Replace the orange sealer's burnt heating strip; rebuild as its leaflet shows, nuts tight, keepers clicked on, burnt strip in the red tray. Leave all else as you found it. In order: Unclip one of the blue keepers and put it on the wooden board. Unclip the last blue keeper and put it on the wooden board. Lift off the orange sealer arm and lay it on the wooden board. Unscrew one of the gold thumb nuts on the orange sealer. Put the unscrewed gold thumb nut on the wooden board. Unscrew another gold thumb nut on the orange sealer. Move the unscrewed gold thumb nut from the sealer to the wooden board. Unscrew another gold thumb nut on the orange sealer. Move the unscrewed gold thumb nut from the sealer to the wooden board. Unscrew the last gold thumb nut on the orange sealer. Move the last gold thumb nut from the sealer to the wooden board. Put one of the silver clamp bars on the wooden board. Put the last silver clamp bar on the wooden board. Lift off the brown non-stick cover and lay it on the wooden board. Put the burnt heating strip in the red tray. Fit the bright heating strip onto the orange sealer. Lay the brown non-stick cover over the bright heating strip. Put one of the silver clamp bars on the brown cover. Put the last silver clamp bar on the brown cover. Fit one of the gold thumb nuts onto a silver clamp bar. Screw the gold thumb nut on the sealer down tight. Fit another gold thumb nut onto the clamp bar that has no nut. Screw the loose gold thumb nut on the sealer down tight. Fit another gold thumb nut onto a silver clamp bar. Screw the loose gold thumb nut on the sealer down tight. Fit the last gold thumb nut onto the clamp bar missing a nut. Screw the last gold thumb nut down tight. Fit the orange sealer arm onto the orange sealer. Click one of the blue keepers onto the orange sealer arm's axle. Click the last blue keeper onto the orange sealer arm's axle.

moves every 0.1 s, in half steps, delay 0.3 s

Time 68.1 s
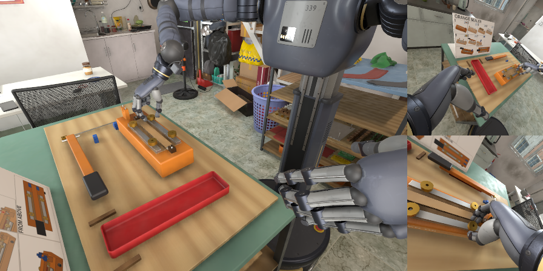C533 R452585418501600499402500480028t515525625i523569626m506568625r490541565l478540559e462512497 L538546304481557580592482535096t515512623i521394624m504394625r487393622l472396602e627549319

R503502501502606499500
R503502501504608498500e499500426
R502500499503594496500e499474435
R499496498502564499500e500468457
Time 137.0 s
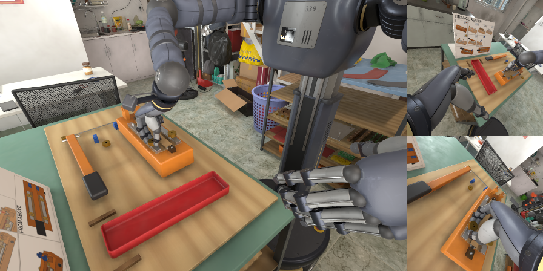C533 R461585380500600500414500551019t516529624i524563626m506564625r490540564l479539558e467507442 L538546304481557580592482535096t515512623i521394624m504394625r487393622l472396602e626549318

R498500501500394500500r500500497e478478585
R498500501499394498500e483476586
R498500501499396498500r499500497l500500498
R498500501499402498500e495478562
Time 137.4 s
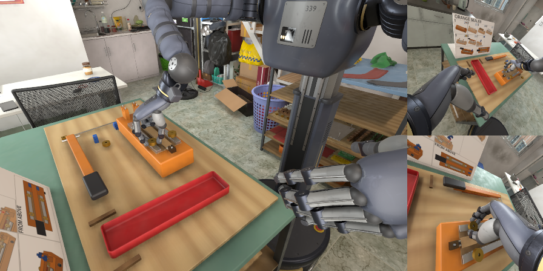C533 R461585380500600501404500473019t515529624i523563626m506563625r491540561l480539555e462501458 L538546304481557580592482535096t515512623i521394624m504394625r487393622l472396602e627549319

R498500501499406498500
R498500501499428498500t500513496r500501499l500501499e506458503
R498500501499456498500
R499500498500470500500
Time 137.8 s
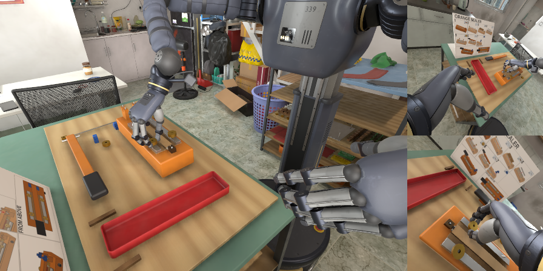C533 R462585380500600501451501413019t515529624i524563626m506563625r490540558l479539553e461495470 L538546304481557580592482535096t515512623i521394624m504394625r487393622l472396602e626549318

R497500499500472500500t500513497r500501499l500501499e509470479
R498500501500474500500
R497500499498474501500
R499500498500472500500r499502499l500501500
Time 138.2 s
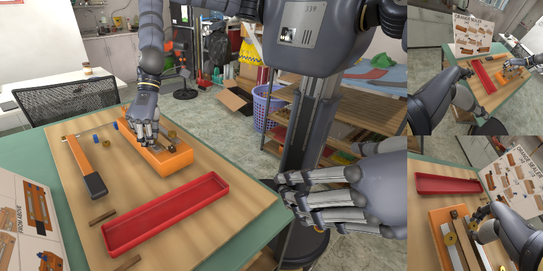C533 R462585380500600501484501401019t515529624i524562626m506563625r490541557l479540552e463487467 L538546304481557580592482535096t515512623i521394624m504394625r487393622l472396602e627549319

R497500499500468500500e483576544
R497500499500456500500e486594542
R497500499500444500500e493600529 Le497502499
R497500499500440500500e499594507
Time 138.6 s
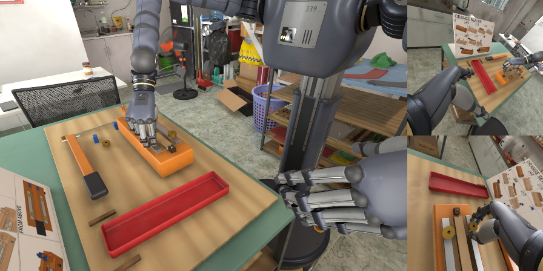C533 R462585380500600501505501400019t515528625i524562626m506563625r490542556l478541551e461496472 L538546304481557580592482535096t515512623i521394624m504394625r487393622l472396602e627549319

R497500499500428500500e506584481
R498500501500408500500
R498500501499396498500t499514496m501496499
R499502498500394500500
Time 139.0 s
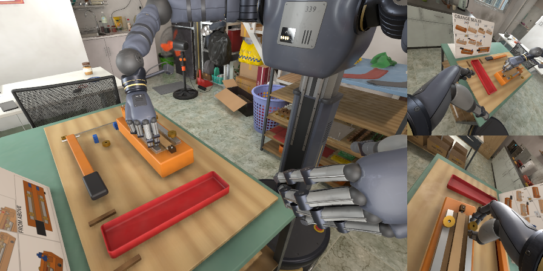C533 R461585380499600501546501411019t515528625i524562626m506563625r489543556l478542551e460516473 L538546304481557580592482535096t515512623i521394624m504394625r487393622l472396602e626549319

R499502498500394500500
R502502499503392501500e537492380
R502500499503420501500
R501500497503464501500
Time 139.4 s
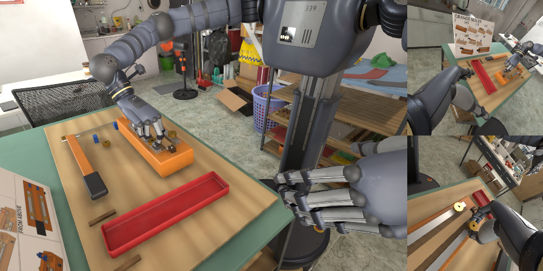C533 R461585380500600499595500469019t515529624i524563626m507563625r489543556l478542551e464522453 L538546304481557580592482535096t515512623i521394624m504394625r487393622l472396602e626549319

hold
hold
R500500500t499513496
R502500499503504501500t499506499i500497499m500498499
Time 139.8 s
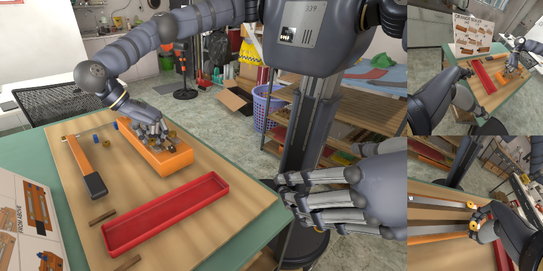C533 R461585380501600499599499514019t515529624i524563626m507563625r489543556l478542551e468520442 L538546304481557580592482535096t515512623i521394624m504394625r487393622l472396602e626549319

R500500500501514502500t500499500i500501500m500501500
R500500500500550500500t500499500i500502500m500502500e478494553
R500502500500586500500t500497500i499503500m500503500
R499500503500602500500t500497500i500504500m500504500
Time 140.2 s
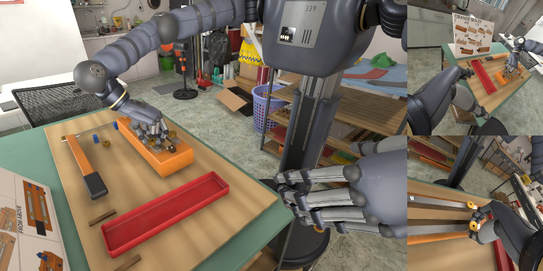C533 R461585380500600500599500512020t514528625i524563626m507563625r489543556l478542551e468520443 L538546304481557580592482535096t515512623i521394624m504394625r487393622l472396602e626549319

R499500503500606500500t500497500e475488614
R499498503500608500500t500499500i500503500m500502500r500498502l500499502
R501498502498604501500r500499504l501498503e489462588
R500498500498586501500t501501500m499500500r501497504l501498506 L500500500
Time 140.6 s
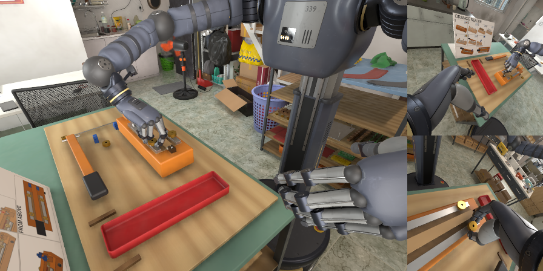C533 R461585380500600501587501450027t514525625i524567626m507567626r489543556l478542551e461519464 L538546304481557580592482535096t515512623i521394624m504394625r487393622l472396602e626549319

R500498500497566499500r500499505l500500504e496454527
R500500500498556501500r500500504l500500503
R501500502500554500500r500500504l500500502
R503500501500552500500r500500502e500478504
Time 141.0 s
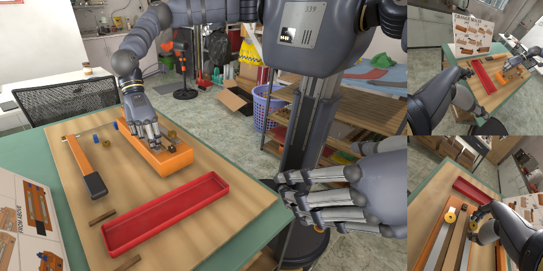C533 R461585380500600501534501406029t515524625i524569626m506569626r490540560l478540556e460510476 L538546304481557580592482535096t515512623i521394624m504394625r487393622l472396602e626549319

R503500501500550500500r500500502e499510512
R500500500500550500500r500500502l501500501e499524510 L502500499
R497500499500552500500
R497498499500564500500
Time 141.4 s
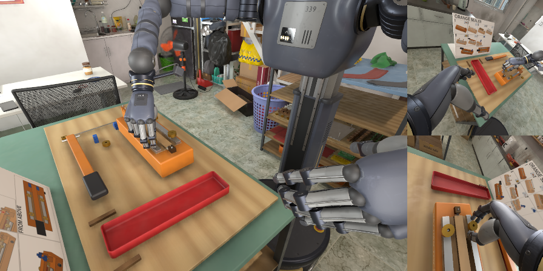C533 R462585380500600501494501400029t515525625i524569626m506568626r490540564l478540558e460505478 L538546304481557580592482535096t515512623i521394624m504394625r487393622l472396602e626549319

R499500498498578501500l500499501
R501500497499590503500
R502500499501598502500e505524434
R502500499500604500500 L500500500
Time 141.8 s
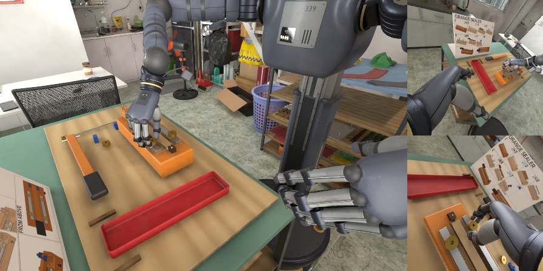C533 R461585381501600501451501413029t515525625i524569626m506568626r490540566l479540559e460511476 L538546304481557580592482535096t515512623i521394624m504394625r487393622l472396602e626549319

R499500498500606500500e515518410
R500502500503606501500
R500500500503608501500
R503500501502608499500e532524417
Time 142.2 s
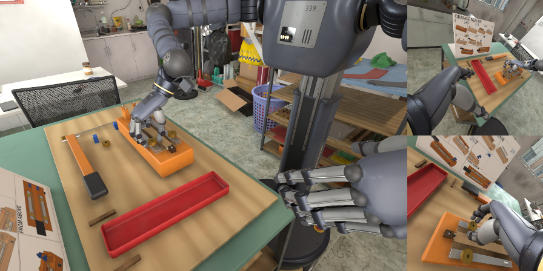C533 R461585380501600499404500471029t515525625i524569626m506568626r490540566l479539560e462517461 L538546304481557580592482535096t515512623i521394624m504394625r487393622l472396602e626549319

R503502501504606498500e532490417
R503500501504592498500e528466426
R502496499502564499500e520472453
R500496500500538500500e512484475
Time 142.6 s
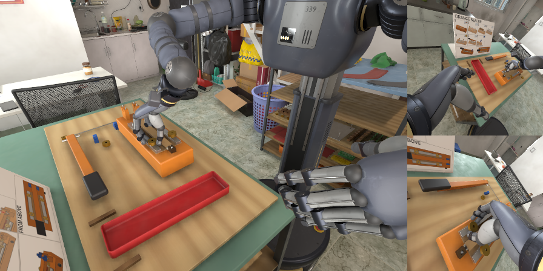C533 R461585380500600499413501550029t515525625i524569626m506568626r490540566l478539560e468520442 L538546304481557580592482535096t515512623i521394624m504394625r487393622l472396602e626549319

R501500502500516500500
hold
hold
hold
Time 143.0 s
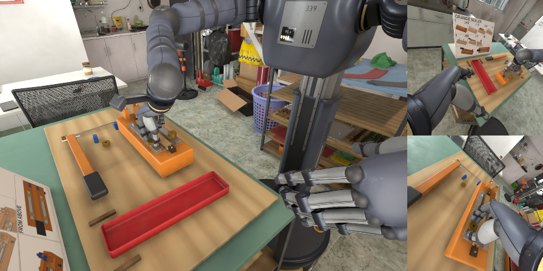C533 R461585380500600500442500581029t515525625i524569626m506568626r490540566l478539560e471516436 L538546304481557580592482535096t515512623i521394624m504394625r487393622l472396602e626549319

hold
Rt500504500i500495500m500496500
Rt500506500i500493500m500495500e500488500
R500498500500496500500t500506500i500493500m500494500
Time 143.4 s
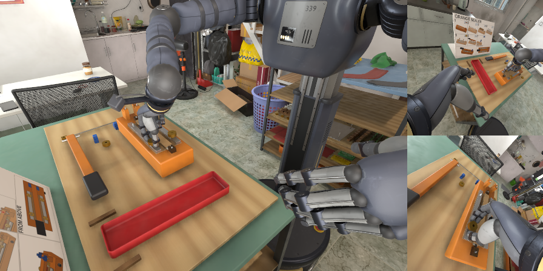C533 R461585380500600500442500581029t515525625i524569626m506568626r490540566l478539560e471516436 L538546304481557580592482535096t515512623i521394624m504394625r487393622l472396602e626549319

R499498498500492500500t500501500i500495500m500494500e499484498
R500500500500480500500t500504499i499496499m500498499l500500499e495482507
R500500500500464500500t501510497i499495498m500496498r500500498l501501498
R499498498500434500500t501515495i499493497m500495496r500500497l501500497
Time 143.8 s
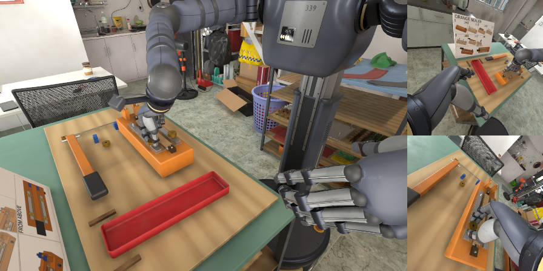C533 R461585380500600500440500580020t515528625i524563626m506564626r490540566l478539560e471513435 L538546304481557580592482535096t515512623i521394624m504394625r487393622l472396602e626549319

R500498500500408500500t500514496m500494497r500500497l501500497e474466548
R500498500500396500500r500500497l501500497
R498498501500394500500r500500497
R498498501499396498500r500500497l500500498
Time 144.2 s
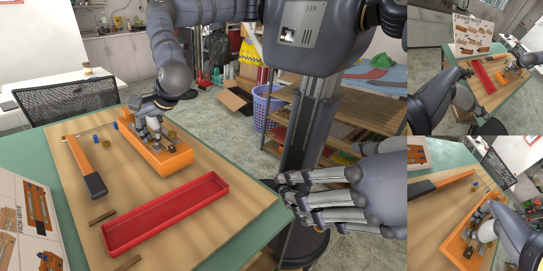C533 R461585380500600500409500543018t516530624i524563626m506564625r490540564l479539557e467508442 L538546304481557580592482535096t515512623i521394624m504394625r487393622l472396602e626549319

R500498500499396498500
R500498500498394501500r500500497l500500498e483482586
R500498500497396499500
R500498500499404498500e496478559
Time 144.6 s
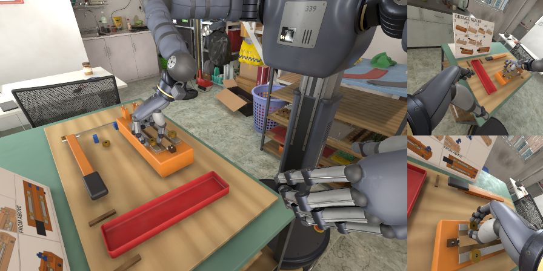C533 R461585380500600501407501464018t515530624i524562625m506564625r490540560l479539554e461504460 L538546304481557580592482535096t515512623i521394624m504394625r487393622l472396602e626549319

R500500500499412498500r500501498l500501499
R500498500499426498500e504462512
R500498500499448498500
R500498500500462500500r499501499l500501499
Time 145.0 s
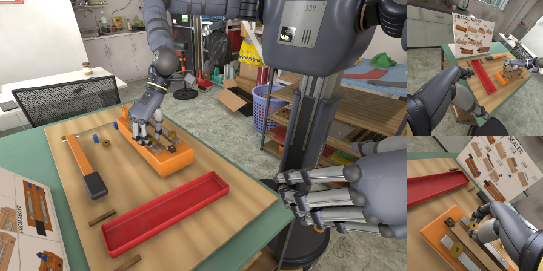C533 R461585380500600501457501410018t515530624i524562625m506564625r490540558l479540553e460498472 L538546304481557580592482535096t515512623i521394624m504394625r487393622l472396602e626549319

R500498500500464500500
R499498498498464501500e499504503
R499498498498466501500r500502499l500501499
R499498498500460500500e489570535
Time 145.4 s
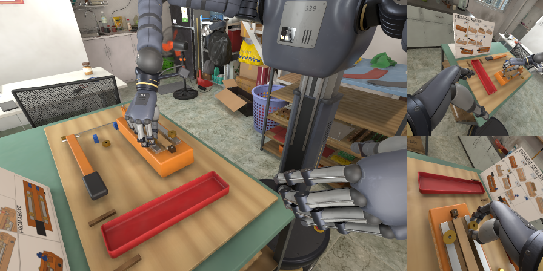C533 R461585380500600501490501400018t515530624i524562625m506564625r490541557l478541551e461491470 L538546304481557580592482535096t515512623i521394624m504394625r487393622l472396602e626549319

R499498498500450500500e490596533
R500498500500442500500e498592517
R500498500500438500500e503578496
R500498500500422500500e507578467
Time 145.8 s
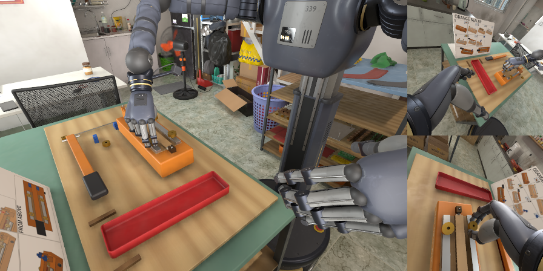C533 R461585380500600501521501402018t516529624i524562625m506563625r490543556l478542551e460505475 L538546304481557580592482535096t515512623i521394624m504394625r487393622l472396602e626549319

R500498500500404500500
R500500500501396497500
R500500500502392499500e521508388
R500498500500392500500 L500500500
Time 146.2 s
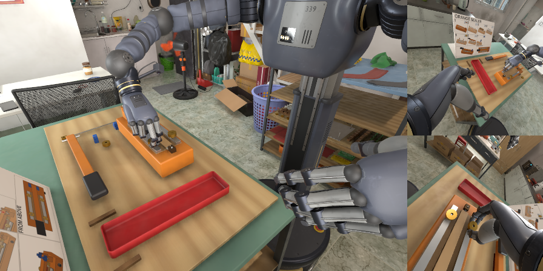C533 R461585380499600500572501431018t516529624i524562625m506564625r490543556l478542551e461521469 L538546304481557580592482535096t515512623i521394624m504394625r487393622l472396602e626549319

R500498500502398499500e539490390 L500500500
R502498499503434501500
R502498499503474501500
R501498502
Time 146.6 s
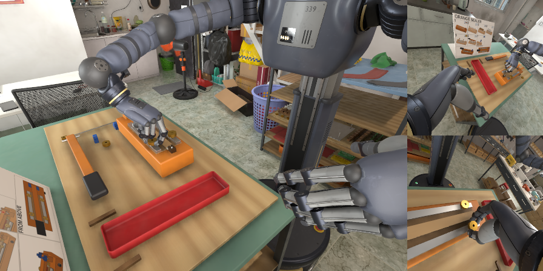C533 R461585380501600499600499503018t516530624i524563625m506564625r490543556l478542551e467521445 L538546304481557580592482535096t515512623i521394624m504394625r487393622l472396602e626549319

hold
Rt498510497i499495498m500496498 L502500499
R500498500501504502500t500504499i500498499m500498499
R500498500501512502500t500499500i500501500m500501500
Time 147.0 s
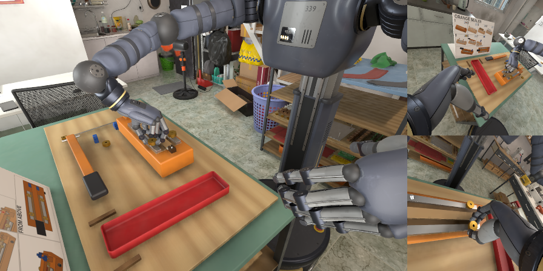C533 R461585380501600500599499515018t516530624i524563625m506563625r490543556l478542551e468521442 L538546304481557580592482535096t515512623i521394624m504394625r487393622l472396602e626549319

R501500502500546500500t500498500i500502500m500502500
R501500502500584500500t500497500i500503500m500503500e466496589
R499500503500602500500t500497500i500503500
R499498503500606500500m500502500
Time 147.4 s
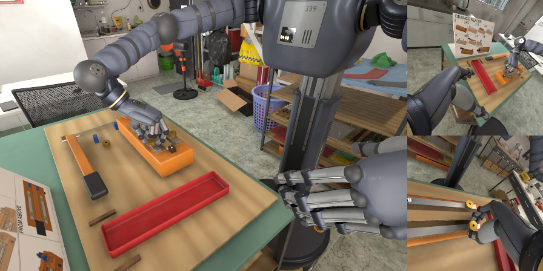C533 R461585380500600500600500498022t516527625i525564625m506565625r490543556l478542551e466521446 L538546304481557580592482535096t515512623i521394624m504394625r487393622l472396602e626549319

R499500503500606500500t500499500i499502500m500501500r500499502l500499501e483484603
R501500502498604501500t499500500m500501500r500498506l501498505e488462586 L500500500
R501498502498588501500r500499505l501498504
R501500502497568499500r500499503l501498504e496456534
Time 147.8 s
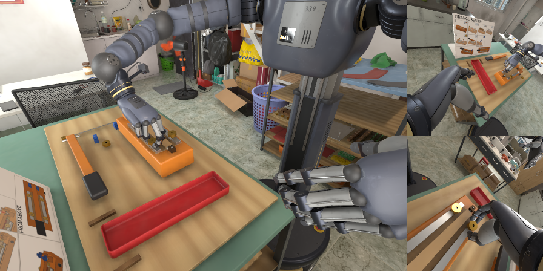C533 R461585380500600501569501428028t516525625i524567625m506568625r490543556l478542551e461519469 L538546304481557580592482535096t515512623i521394624m504394625r487393622l472396602e626549319

R500502500497558499500r500498504l500499504
R500500500500556500500
R503498501500554500500l500500503e500470500
R503500501500552500500r500500502e499500507 L503500501
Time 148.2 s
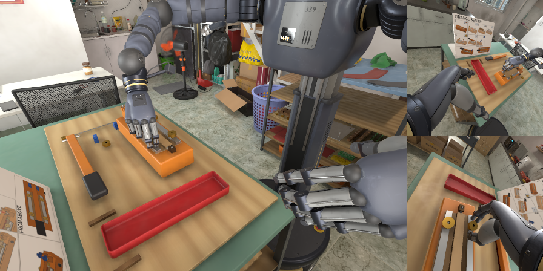C533 R461585380500600500519500402028t515525625i524568625m506568625r490540562l478539556e460509477 L538546304481557580592482535096t515512623i521394624m504394625r487393622l472396602e626549318

R500502500500552500500l501500501
R498502501500554500500r500501501
R499500498500566500500
R499498498500580500500
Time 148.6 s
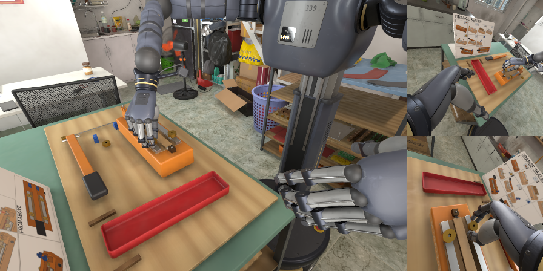C533 R462585381500600501479501402028t515525625i524568625m506568625r490539565l478539559e460507478 L538546304481557580592482535096t515512623i521394624m504394625r487393622l472396602e627549319

R499498498501590502500e501522456
R499500498501598502500
R501500497501604502500e510520417
R502500499501606502500
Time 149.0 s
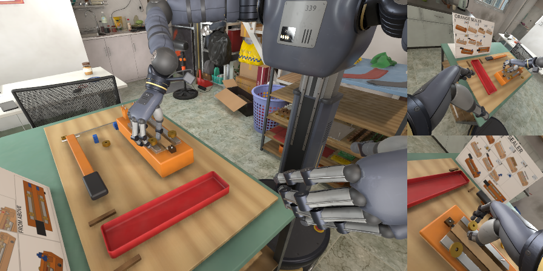C533 R461585381501600500429501430028t515525625i524568625m506568625r490540566l479539559e460512473 L538546304481557580592482535096t515512623i521394624m504394625r487393622l472396602e627549319

R502500499503608501500e523526408
R501502502502608499500
R501502502502606499500e530518418
R503502501504606498500e532486417
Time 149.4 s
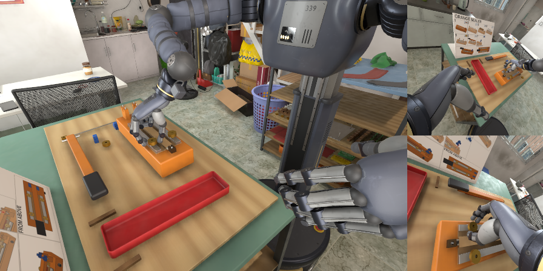C533 R461585380500600499400500503028t515525625i524568625m506568625r490540566l479539559e463518455 L538546304481557580592482535096t515512623i521394624m504394625r487393622l472396602e626549319

R503498501502590499500e528466426
R502496499503562501500e521472455
R500496500502534499500
R501498502500514500500
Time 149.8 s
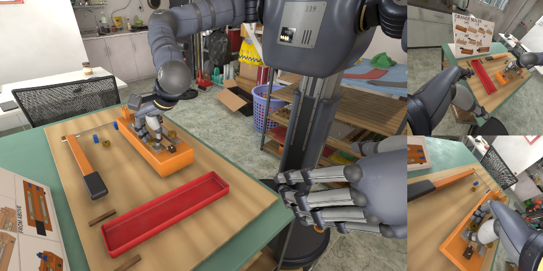C533 R461585380500600500430500571028t515525625i524568625m506568625r490540566l479539559e469516439 L538546304481557580592482535096t515512623i521394624m504394625r487393622l472396602e626549319

hold
hold
hold
hold
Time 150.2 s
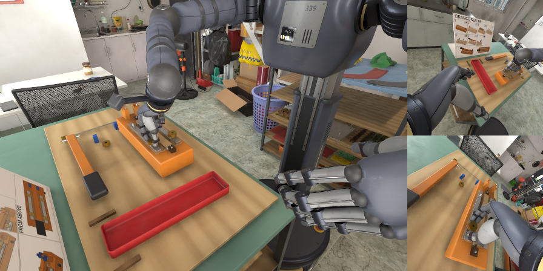C533 R461585380499600500442500582028t515525625i524568625m506568625r490540566l479539559e471516436 L538546304481557580592482535096t515512623i521394624m504394625r487393622l472396602e627549319

Rt500505500i500496500m500496500
Rt500506500i500495500m500495500
R500500500500496500500t500506500i500495500m500495500
R500500500500492500500t500500499i500499500m500495500e497490504
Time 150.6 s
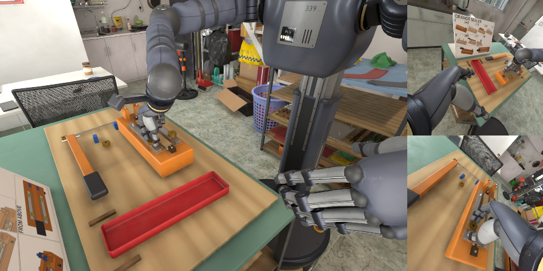C533 R461585380500600500442500581026t515526625i524567625m506568625r490540566l479539559e471516436 L538546304481557580592482535096t515512623i521394624m504394625r487393622l472396602e627549319

R500500500500480500500t500503499i500498499m500499499e494486510
R500500500500464500500t500509498i499495499m500497499r500500499l500500499
R499500498500434500500t500511497m500497498r500500497l500500497
R497500499500408500500t500510498i499495499l501500497e473466551
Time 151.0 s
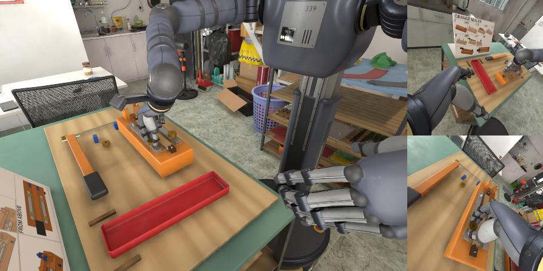C533 R461585380500600500436500577021t516528624i524565626m506563626r490540566l479539559e470514436 L538546304481557580592482535096t515512623i521394624m504394625r487393622l472396602e626549319

R498500501499396498500i499494498m500496498r500500497 Le500502500
R498500501500394500500t501511497m500495498r500500497l501501497
R498500501500396500500t501512496i499494498
R500500500500396500500t502514496r500500497l500500498
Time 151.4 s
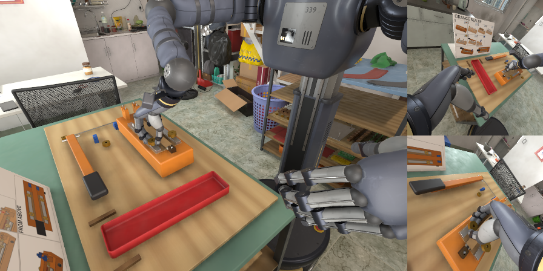C533 R461585380500600500403500523019t515530624i524564626m506564625r490540563l479539557e465508447 L539546304481557580592482535096t515512623i521394624m504394625r487393622l472396602e626549318

R499500498499394498500t501513496r500501497l500500498e485480585
R499500498499396498500i499493498l500500498 Le502500499
R500500500499404498500r500501498l500501498
R500502500499412498500
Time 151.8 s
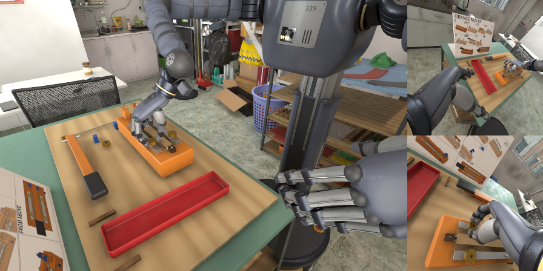C533 R461585380500600501416500445018t515530624i524564625m506563625r490540559l479540554e461503464 L538546304481557580592482535096t515512623i521394624m504394625r487393622l472396602e626549319

R502500499499426498500e505458504
R502500499498448501500t501512497m500495498r499501499l500501499e508450485
R502500499498462501500
R499500498500466500500e507472480
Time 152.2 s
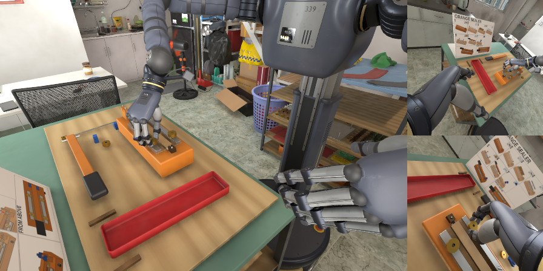C533 R461585381500600501468501405018t515530624i524564625m506564625r491541557l479540552e460496472 L538546304481557580592482535096t515512623i521394624m504394625r487393622l472396602e627549319

R499500498500468500500r500502499e500504496
R499500498500466500500
R501500497500462500500e488568532
R502500499500452500500e489594533
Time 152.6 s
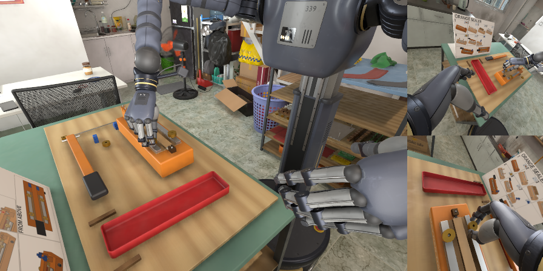C533 R461585380500600500495500400018t516530624i524563625m506563624r490542556l478541551e462491469 L538546304481557580592482535096t515512623i521394624m504394625r487393622l472396602e627549319

R500500500499444498500e496598522
R500500500499438498500e501586502
R500500500500424500500e506582474
R500500500500406500500
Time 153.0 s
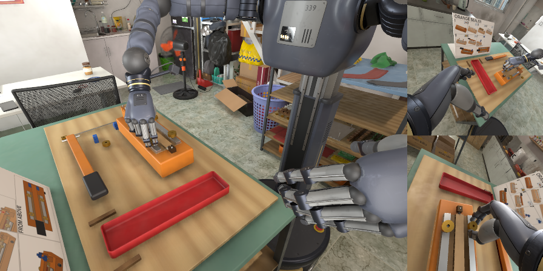C533 R461585380500600500530500404018t516529624i524563625m506562624r490543556l478541551e460508475 L538546304481557580592482535096t515512623i521394624m504394625r487393622l472396602e627548319

R500500500500396500500
R500500500500394500500
R501500502502394499500t499513496m500496499e528502387 L499500498
R501500502503394501500
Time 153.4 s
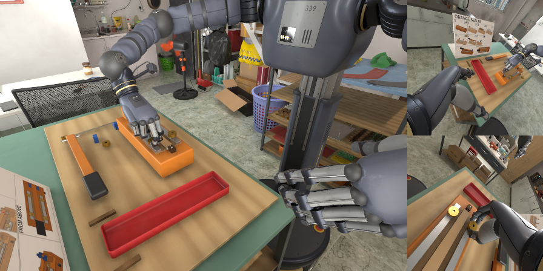C533 R461585380500600500583500444018t516530624i524564625m506563624r490543556l478541551e462521464 L538546304481557580592482535096t515512623i521394624m504394625r487393622l472396602e627549319

R501500502503424501500e530488416
R502500499503468501500
L502498504
R501500502
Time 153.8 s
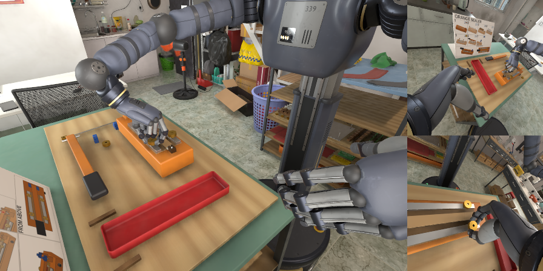C533 R461585380501600499599499511018t516530624i524564625m506563625r490543556l478541551e468520443 L538546304481557580592482535096t515512623i521394624m504394625r487393622l472396602e626549318

Rt499512497i499494499
R500500500501502502500t500505499i500497500m500498500
R501500502500506500500t500499500i500501500m500501500
R501500502500538500500t500498500i500502500m500502500 L500500500
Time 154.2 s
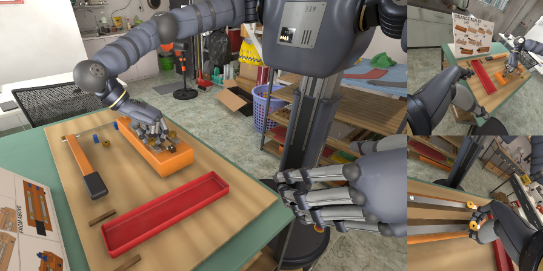C533 R461585380500600500599500514018t516530624i524564625m506563625r490543556l478541551e468520442 L538546304481557580592482535096t515512623i521394624m504394625r487393622l472396602e627549318

R500502500501578502500t500498500i500503500m500503500
R498502501500600500500t500498500i500503500m500503500e467498602
R499498503500606500500
R500498504500608500500e480480611
